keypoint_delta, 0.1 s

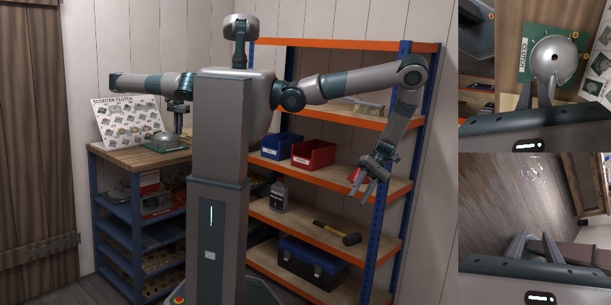R 522 572 1401, -53 71 -48, -80 -60 0, 42. L -270 518 2162, 0 100 0, -87 0 49, 12. Base. Camera 1470, 1 28 96, 100 -4 0

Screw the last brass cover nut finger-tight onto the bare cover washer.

R500500500504503500496497501 L500501500487499506512499493 B500500500
